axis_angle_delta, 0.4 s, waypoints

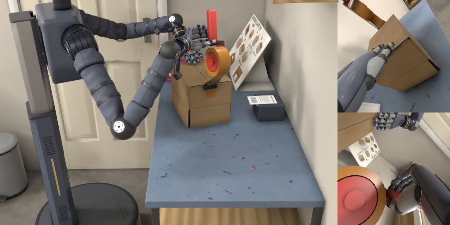R 540 -328 374, 100 -7 1, 7 100 -6, 18, tips 14 25 125, 21 56 124, 4 60 126, -12 62 121, -27 61 110. L 565 -25 158, 8 -22 -97, 9 97 -21, 29, tips 55 -104 74, 27 -143 97, 4 -153 102, -18 -145 97, -39 -123 85. Base. Camera -130 -1658 889, 30 82 -49, 93 -36 -4

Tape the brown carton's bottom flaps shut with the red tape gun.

right position: 0.4 4.2 -0.5; rotation: -1.00 0.08 -0.01 14.1; gripper: 0.3; thumb: 1.2 3.6 -1.4; index: 0.0 -0.5 -0.2; middle: 0.0 -0.4 -0.1; ring: 0.0 -0.3 -0.1; little: -0.4 -0.6 -0.1
left position: 0.1 0.2 -0.9; rotation: 0.99 0.12 0.08 2.7; gripper: 1.4; thumb: 0.0 0.0 0.0; index: 0.0 0.4 0.5; middle: -0.1 1.2 1.1; ring: 0.0 0.0 0.0
base: 0.0 0.0 0.0
